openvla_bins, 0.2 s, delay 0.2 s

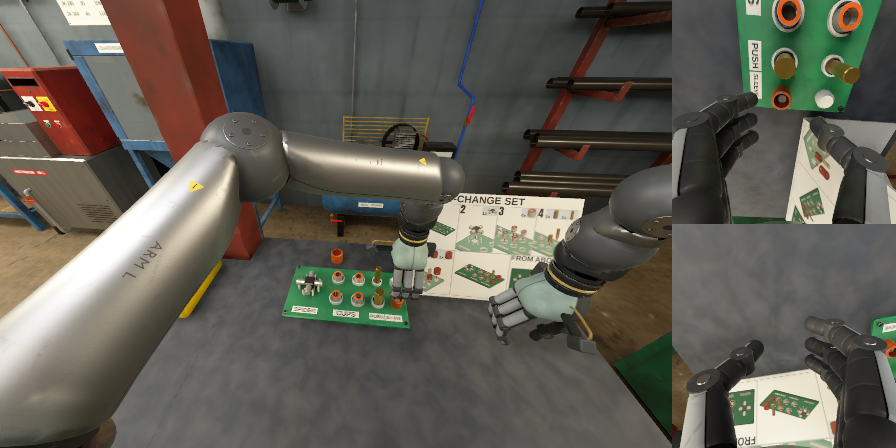R 356 206 435, 0 79 61, -97 -14 18, 42, tips 0 -30 145, 23 29 147, 0 29 146, -23 29 147. L 166 146 571, 1 79 61, 10 -61 79, 54, tips 0 36 145, 23 -34 146, 0 -35 146, -23 -35 146. Base. Head 6 37. Camera 560, 0 -79 -61

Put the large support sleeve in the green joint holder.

128 128 128 128 128 128 86 128 128 128 128 128 128 128 128 128 128 128 128 120 123 132 128 128 128 111 128 128 128 128 128 128 128 128 128 128 128 128 128 128 128 128 128
